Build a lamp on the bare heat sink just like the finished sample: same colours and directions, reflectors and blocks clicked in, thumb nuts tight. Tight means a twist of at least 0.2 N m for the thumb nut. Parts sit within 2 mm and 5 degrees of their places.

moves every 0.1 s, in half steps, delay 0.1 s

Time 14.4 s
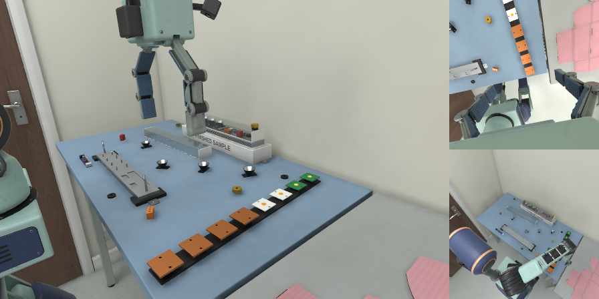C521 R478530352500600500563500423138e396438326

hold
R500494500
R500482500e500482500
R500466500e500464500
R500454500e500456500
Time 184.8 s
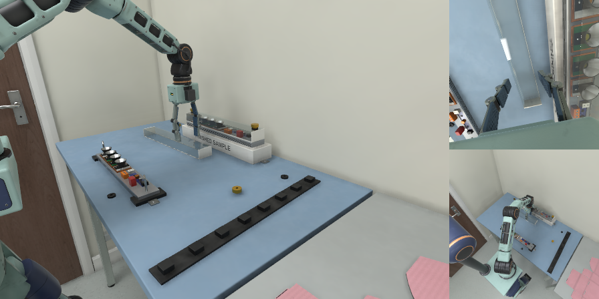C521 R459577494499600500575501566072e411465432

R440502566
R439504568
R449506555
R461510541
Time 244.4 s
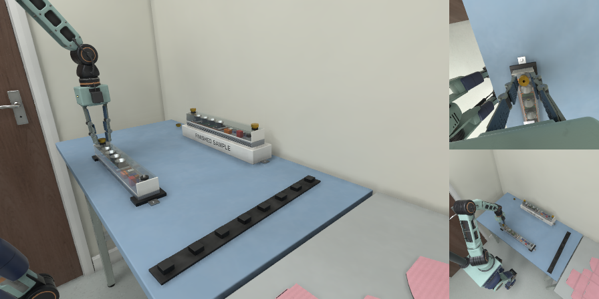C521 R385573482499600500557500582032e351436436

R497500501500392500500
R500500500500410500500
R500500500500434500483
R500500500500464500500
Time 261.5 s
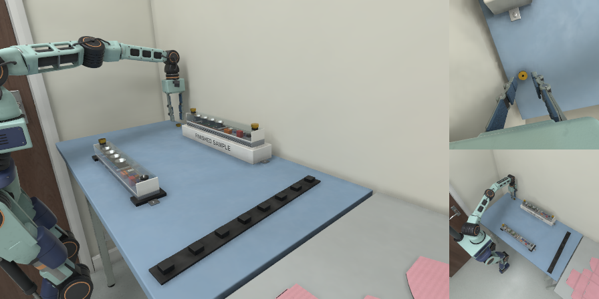C521 R435581583499600499421499438039e372500524

hold
R501502503
hold
hold
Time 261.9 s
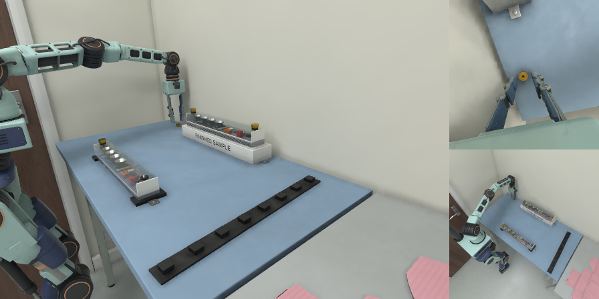C521 R435582583499600500421499438039e372500524

hold
R503514499
R506526499502498501500
R506532499
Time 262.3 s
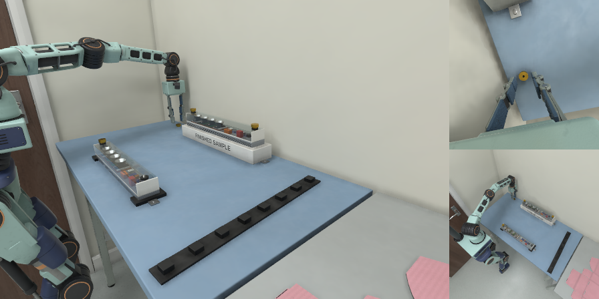C521 R435585583499600500421499438039e373502523

R503526499
R499514502
R499504502
hold
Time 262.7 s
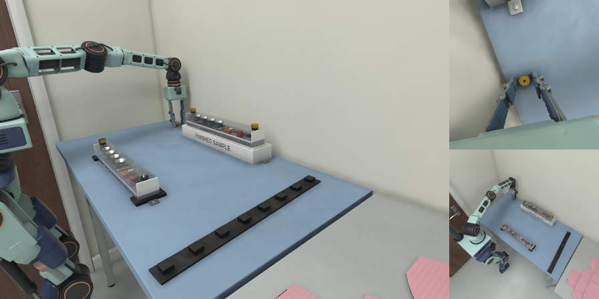C521 R436589583499600501422499438039e374504523

R500502500500500500474
hold
hold
hold
hold
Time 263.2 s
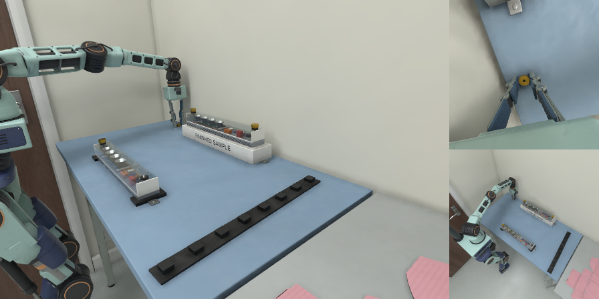C521 R436589583499600501422499438025e374504523

hold
hold
hold
R502488501
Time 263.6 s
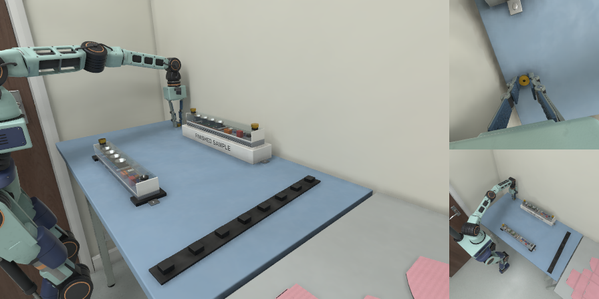C521 R436589583499600501422499438024e373504523

R501472498
R500456478500492500500
R500452457500482500500
R503458430500470500500e452428514
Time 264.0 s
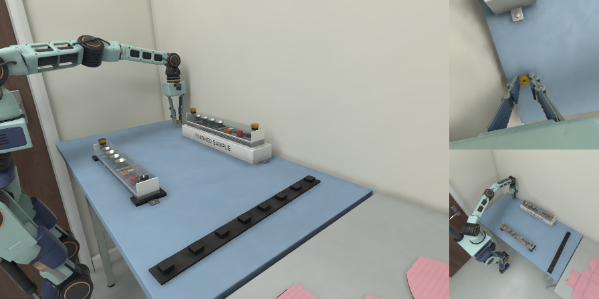C521 R436581579499600502426500433024e368494525

R503472408497460501500
R504484395497456501500
R503490390497452501500
R503492390497452501500
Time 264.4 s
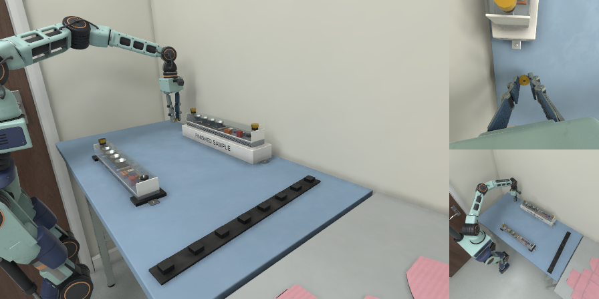C521 R437576561499600502447501415024e361482525

R505492391497452501500
R506492392497452501500e505452474
R508492390497452501500e507454471
R506490392497452501500e513454466
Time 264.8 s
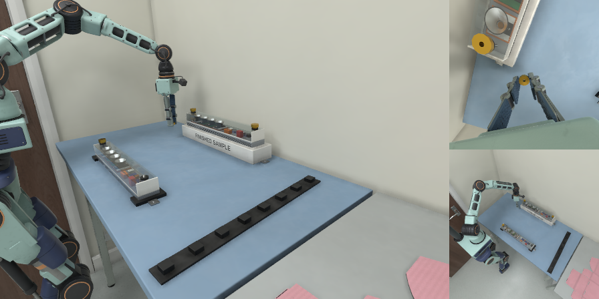C521 R439575537499600501482501402024e360469520

R504490392499452502500e518456462
R505490391499452502500e520456458
R506490392500452500500e524458456
R507492395500452500500
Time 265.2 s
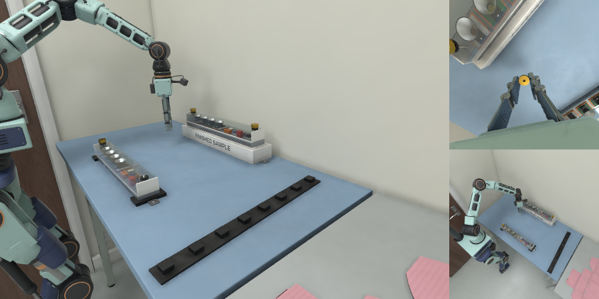C521 R440572510499600502522502402024e365456509

R508492390498452499500
R506490392498452499500
R505490393500452500500
R505490393499452502500e526476445
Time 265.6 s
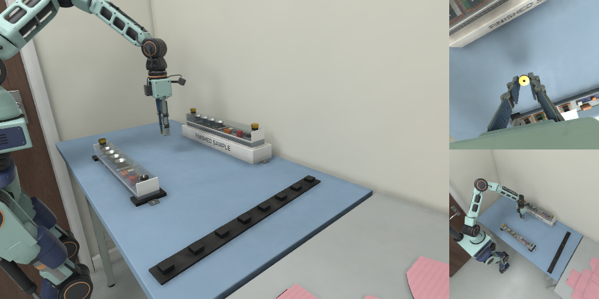C521 R441570489500600501552501415024e369450499

R506490392497454501500e525482447
R507490395498454499500e526480443
R506490392500452500500e526482438
R505490393500452500500e525486437
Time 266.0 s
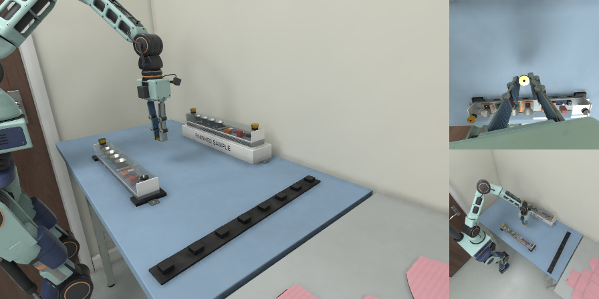C521 R443568465500600501579501438024e376444486

R506490392500452500500e525488437
R506490392498452499500
R506490392498452499500
R507490395500454500500
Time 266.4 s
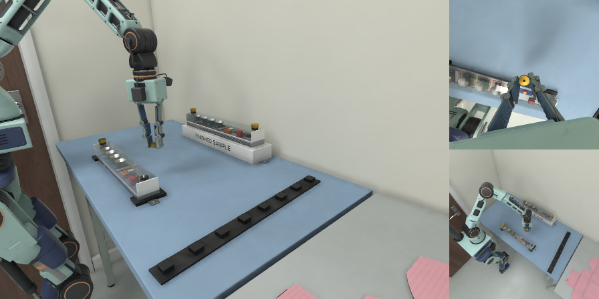C521 R444566441499600501596501470024e381442472

R506488392500452500500
R507490395498454499500e518502440
R506492399498456499500e517506444
R505508420498464499500e520512451
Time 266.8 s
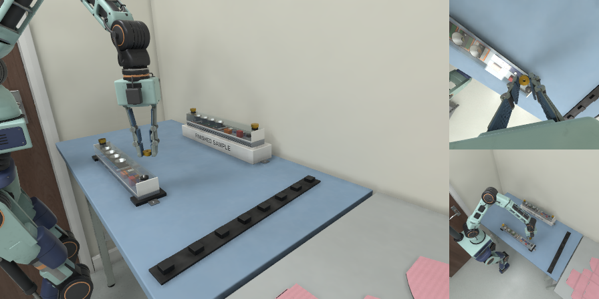C521 R446564415499600501600501510024e387442454

R504522443498474499500e520516463
R503528471498486499500e518516480
R500526488e514514490
R499518497e509508497
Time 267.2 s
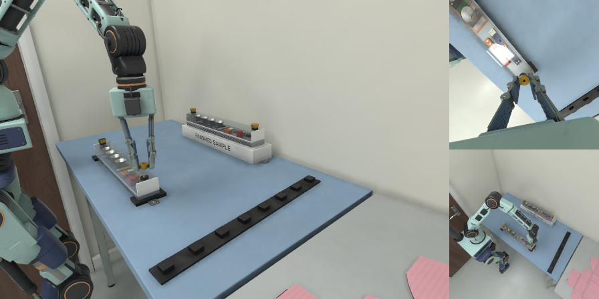C521 R447569407500600501598500522024e390445449

R500508500500500500500e506504499
Re501502498
R500500500
hold
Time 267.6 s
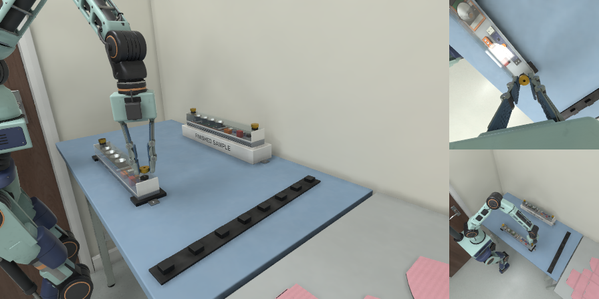C521 R447570407499600501598500522024e391446448

R500500500
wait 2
R497504498
R495508497
R495510497501500498500
R498510499
